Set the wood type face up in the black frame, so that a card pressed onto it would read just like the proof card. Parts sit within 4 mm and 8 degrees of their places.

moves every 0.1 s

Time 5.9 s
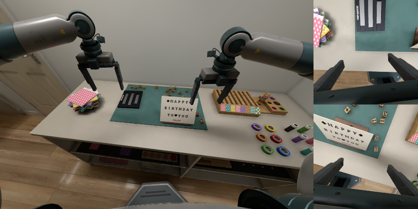C547 R562593342500600500600500506128e640539311 L440585358500600500600500507128e372529307 E497546

R500499499 L500499499
B500500503
B500501511
B501502522
B502503533
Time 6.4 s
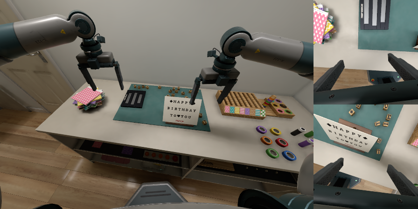C547 R562593342500600500600500506128e641539309 L439585358500600500600500507128e373529309 E497546

B502504543
L498500499 B502506552
B502506560
B503507567
B503507574
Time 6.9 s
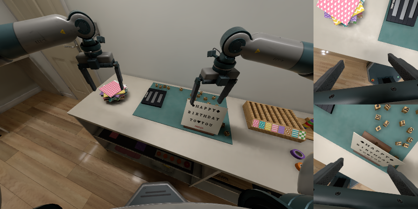C547 R562593342500600500600500506128e642539307 L439585358500600500600500507128e374529311 E497546

B503508578
B503508581
B503508582
B503508581
B503508579
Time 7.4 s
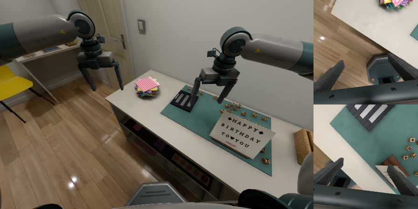C547 R562593342500600500600500506128e643539306 L440585357500600500600500507128e375529311 E497546

B502507575
B502507570
B502506564
B503505556
B502504547
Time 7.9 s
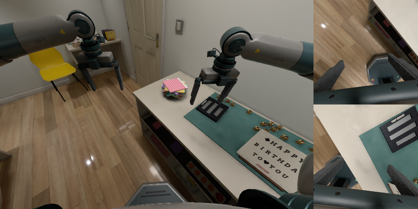C547 R562593342500600500600500506128e642539308 L440585358500600500600500507128e374529309 E497546

B502504537
B501503527
B501502516
hold
hold
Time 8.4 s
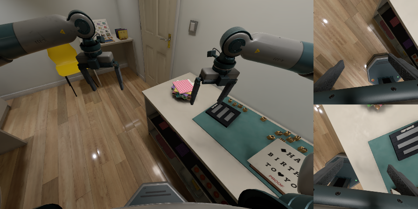C547 R562593342500600500600500506128e640539311 L440585357500600500600500507128e372529307 E497546

hold
hold
hold
hold
E487500
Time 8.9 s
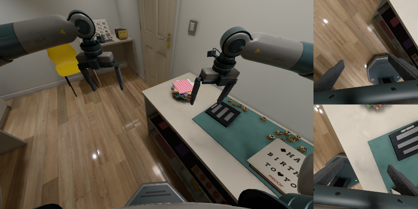C547 R562593342500600500600500507128e640539311 L439585357500600500600500507128e372529307 E497546

E460500
E426499
E394499
E372499
E365499
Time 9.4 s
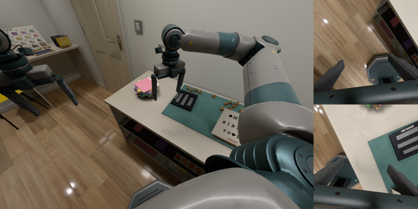C546 R506594357500600500586500550128e590539363 L389585316500600500586500550128e351529241 E470546

E374499
E399499
E434499
hold
hold
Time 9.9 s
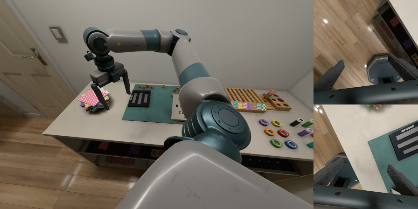C546 R453594347500600500558500582128e527539387 L364585261500600500558500582128e360529177 E446546

hold
hold
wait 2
R509503505500509500460
R519508512500519500460
R534515524501534501460
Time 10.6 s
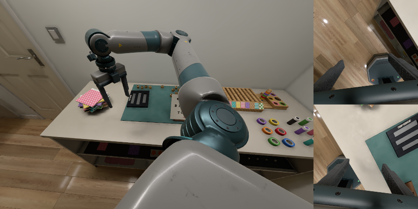C546 R455595349500600500567500575088e528540388 L364585259500600500556500583128e361529175 E445546

R546521532501546501460
R555525539501555501460
R559527542501560501474e576518492
R561529544502562500500e575516487
R562529543502563500500e572513482
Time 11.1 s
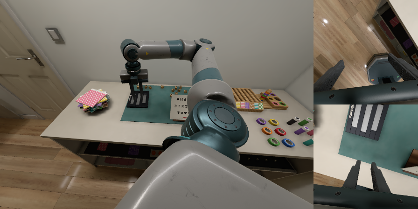C546 R477607366500600502600500502031e556547386 L364586259500600500556500583128e361530175 E445546

R562529542502563499500e568516480
R563528541501563499500e564514476
R564528539501563499500
R566529536502563499500
R568529533502563498500
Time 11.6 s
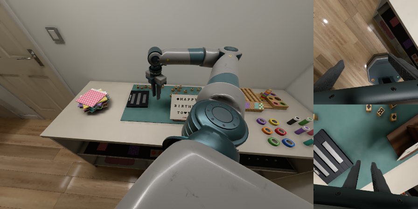C546 R504620383503600502561500421031e584553376 L363585259500600500556500583128e361530175 E445546

R569529530501563498500
R571528526501563498500e546505466
R571527522501562498500e544505465
R569526516501558498500e540505466 Le499503502
R563523511501553498500e535502468
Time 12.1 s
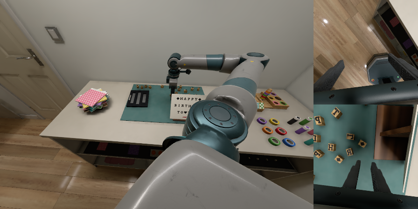C546 R533631394506600498476500403031e605554361 L363585259500600500556500583128e361530175 E445546

R550518506500542499500e525501475
R536513503500531499500
R521506501500517499500
hold
R503499499501502500500
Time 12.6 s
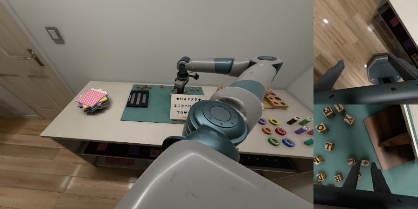C546 R545636395506600496444500417031e612554354 L363585259500600500556500583128e360530175 E445546

hold
hold
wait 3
R500498498
hold
R500498498
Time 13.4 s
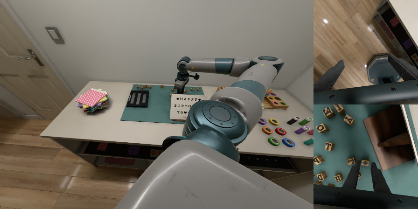C546 R545636395506600496444500417031e613554353 L363585259500600500556500583128e360530175 E445546

hold
hold
R500507499500498500500
R501516499500497500500
R501520499
R501518499
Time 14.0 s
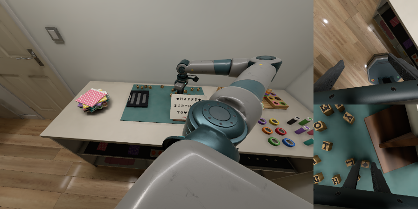C546 R545640395506600496446500416031e612554354 L363585259500600500556500583128e360530175 E445546

R500511498
R500505498500500500488
hold
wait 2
R500496499500500500495
R500486499
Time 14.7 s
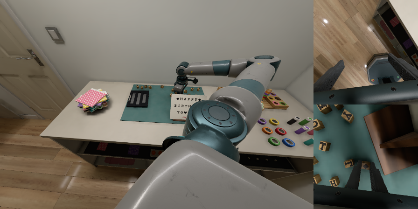C546 R545643395506600496446500416023e611554355 L363585259500600500556500583128e360530175 E445546

R499474499e501503498
R489468499500503500500
R475470499500508500500
R455479499500514500500
R438487499500519500500
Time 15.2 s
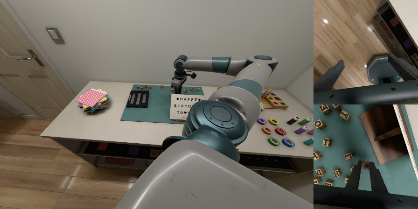C546 R538633395505600496440500420023e608555358 L363585259500600500556500583128e360530175 E445546

R426493499500523500500
R419496498500525500500
R417498498500526500500
R416499498501527500500
R416499498501527501500
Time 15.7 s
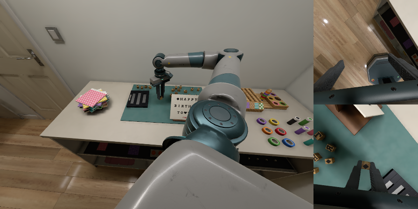C546 R505632395505600494416500446023e584554376 L363585259500600500556500583128e361530175 E445546

R415498498501527501500e426497532 Le500500501
R416498498500527501500
R416498498500526501500
R421500498500525501500
R429502498501522501500
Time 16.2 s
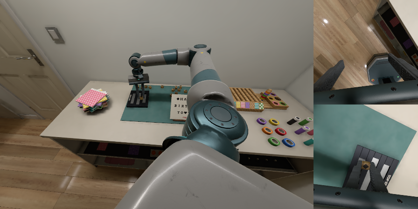C546 R470632394502600492402500482023e553553387 L364585259500600500556500583128e361530175 E445546

R444506498501518501500
R460509498501513501500
R478507499
R490503499
R497500499501501500500
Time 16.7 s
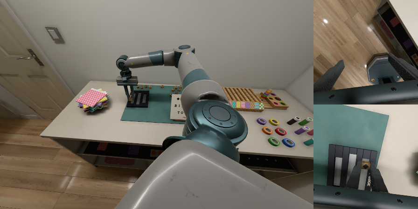C546 R453634394500600493400500500023e538555389 L364585259500600500556500583128e361530175 E445546

R500499499
hold
R501499499500500500500
hold
hold
R502499499
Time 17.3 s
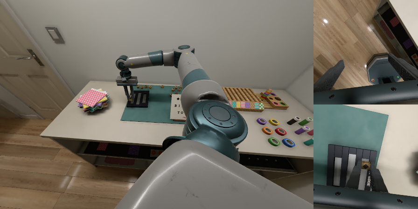C546 R453635394500600493400500501023e537555389 L364585259500600500556500583128e361530175 E445546

hold
hold
hold
hold
R500506499
R501514499
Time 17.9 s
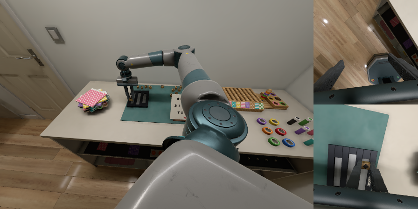C546 R453636394500600493400500501023e538555389 L364585259500600500556500583128e361530175 E445546

R501517499e496505500
R501514499e496504500
R500510498e496503500
R500508496e496504500
Re497502500
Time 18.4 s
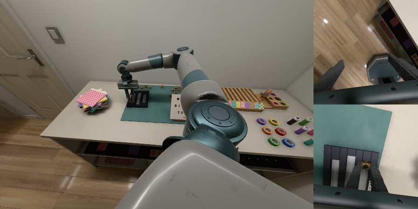C546 R454642393500600493400500501023e537557389 L364585259500600500556500583128e361530175 E445546

hold
hold
hold
R500499499500500500510
R500499499500500500509
hold
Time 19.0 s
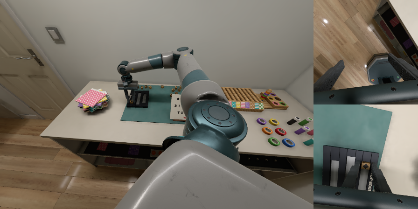C546 R454642393500600493400500501032e537557389 L364585259500600500556500583128e361530175 E445546

hold
R501493499
R501482499
R506475501500499500500
R517476504500497500500
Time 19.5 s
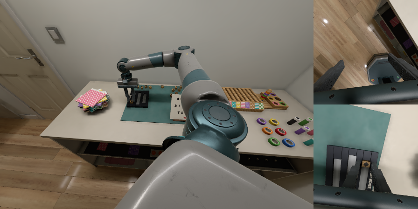C546 R454637394500600493400500500032e538556389 L364585259500600500556500583128e361530175 E445546

R534483509500493500500
R552489516501489500500
R566493520501486500500
R575496523501484500500
R579498524501484500500
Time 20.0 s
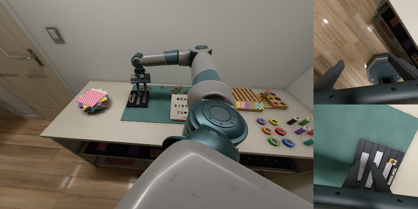C546 R478633401501600494402500483032e557554386 L364585259500600500556500583128e361530175 E445546

R580499525501483500500
R580499525501483500500
R580499525502483500500
R581499525502483500500
R581499525502483500500
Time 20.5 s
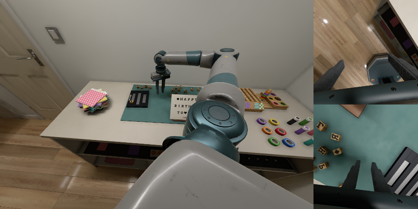C546 R512634413501600497409499459032e583554376 L363585259500600500556500583128e361530175 E445546

R581498524501483500500
R580498524501483500500e540502473 Le500500502
R580498524501483500500
R580499525502483500500
R580499525502483500500
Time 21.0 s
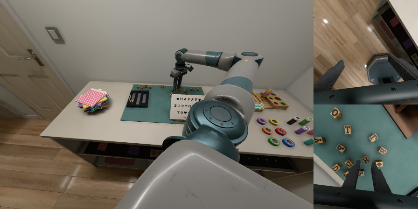C546 R545633424500600498422499438032e601554364 L363585259500600500556500583128e361530175 E445546

R581499525502483500500e522502479
R578499524501484500500e518501483
R573501522501485500500e512502488
R561503518501487500500e508502491
R547506514501490500500
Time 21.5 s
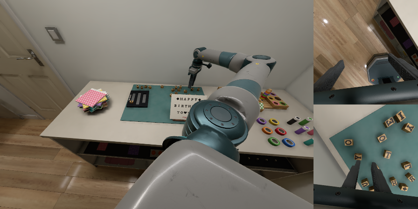C546 R575634434499600499437499422032e609555357 L363585259500600500556500583128e360530175 E445546

R530506508501493499500
R516504504
hold
hold
hold
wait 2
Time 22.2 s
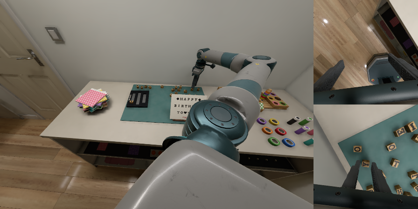C546 R581636436500600500441500419032e609555357 L363585259500600500556500583128e360530175 E445546

hold
R499498499
hold
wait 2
R499508498
R499516498
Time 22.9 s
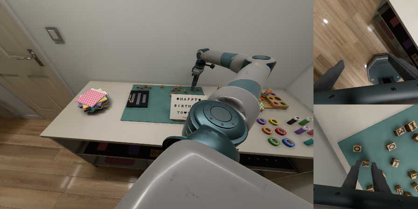C546 R580637436500600500441500419032e609555357 L363585259500600500556500583128e360530175 E445546

R500520498
R500517499
R501511499501499501500
R500504498501499501487
hold
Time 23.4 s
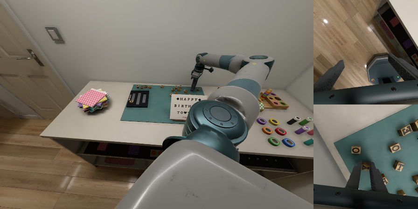C546 R580643436500600500442500419023e609555358 L363585259500600500556500583128e360530175 E445546

R500499498500500500500
hold
R500497499500500500494
R500486499
R499474498500499500500
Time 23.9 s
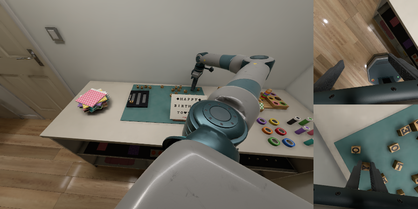C546 R580642436500600500442500419023e609555357 L363585259500600500556500583128e360530175 E445546

R490468496500495500500
R477470492500489500500e499500501
R457478487500479500500e495502505
R441486483500472500500e490501511
R429493480500465500500e484499516
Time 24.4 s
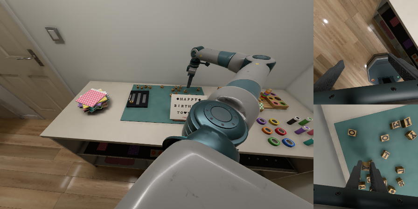C546 R566632432500600501463501407023e609555358 L363585259500600500556500583128e360530175 E445546

R424497478499463500500e479499520
R421498477499461500500e474500523
R421498476500461500500
R420498476500461501500
R420499476500461501500
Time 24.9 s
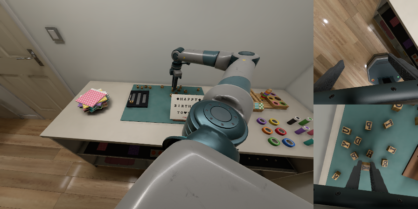C546 R533631422501600501520501402023e599554366 L363585259500600500556500583128e361530175 E445546

R420499476499461501500
R420499477499461500500
R420498477500461500500
R420498477500461500500
R420498477500461501500e440498527
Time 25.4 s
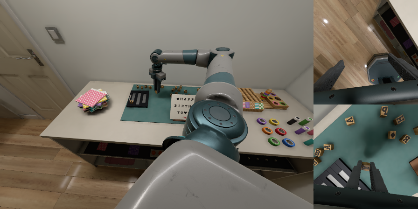C546 R499632413501600500570500428023e579554379 L363585259500600500556500583128e361530175 E445546

R420499476500460501500e437497525
R420499476500460501500e433497523
R421499477500461501500e430499519
R425499479500464500500e432499515
R433501480500467500500
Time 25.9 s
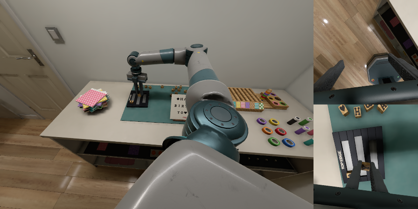C546 R466632404501600500597499477023e552553387 L364585259500600500556500583128e361530175 E445546

R447505484501474501500
R462508487500481501500
R479507493500489501500
hold
hold
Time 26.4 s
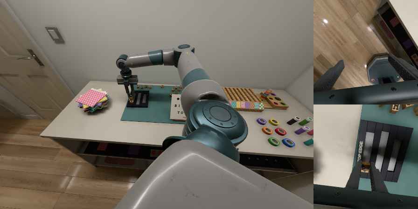C546 R453635400500600500600500499023e537554389 L364585259500600500556500583128e361530175 E445546

R500499499
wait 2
R501507499
R501514498
R501517498
R501514498501500500500
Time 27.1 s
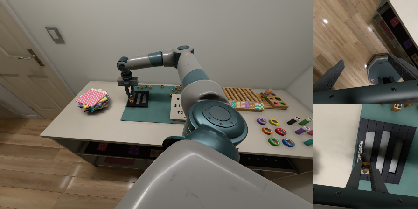C546 R453638400500600500600500499023e537556389 L364585259500600500556500583128e361530175 E445546

R501511497
R500508496
R500505496
hold
R500500498
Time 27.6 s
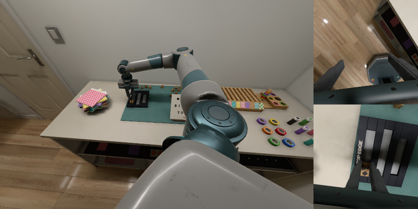C546 R453642399500600501600500499023e537557389 L364585259500600500556500583128e361530175 E445546

hold
hold
R500499498500500500510
R500499498500500500509
hold
hold
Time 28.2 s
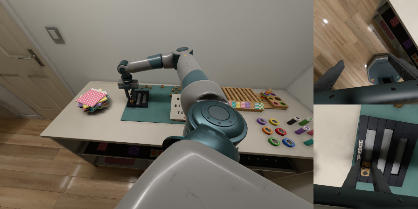C546 R453642399500600500600500499032e536557389 L364585259500600500556500583128e361530175 E445546

R501493499
R501482499
R506475501
R516475503
R533482507500499500500
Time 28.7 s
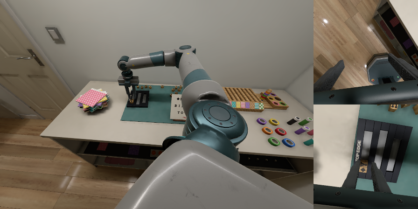C546 R455636399500600501600500499032e539555389 L364585259500600500556500583128e361530175 E445546

R550489511
R564493515499498500500
R573496518499498500500
R577498518500498500500
R578499518500498500500
